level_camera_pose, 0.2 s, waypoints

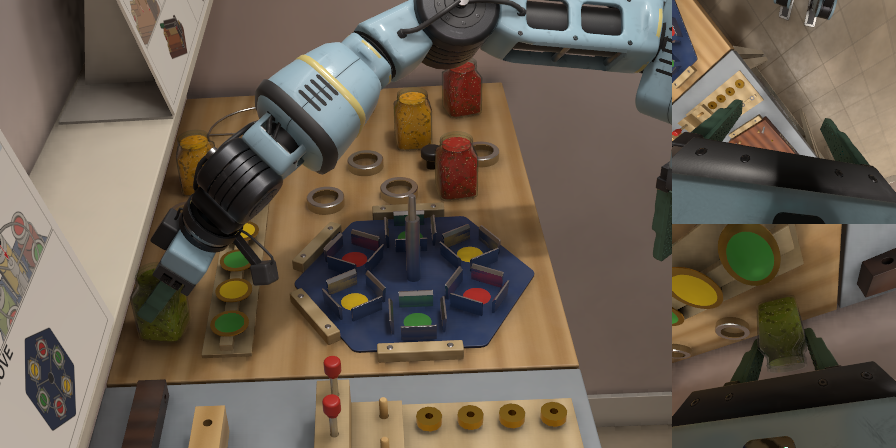R -261 743 948, -58 81 12, -20 0 -98, 56. L 302 554 695, 0 100 0, 67 0 -74, 110. Base. Camera 805, -4 57 82, 100 6 0
R435686487442581512480500402056 L575638424500600500567500426110 B500500500

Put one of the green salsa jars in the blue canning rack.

R444677487441580506490500401046 L576638424
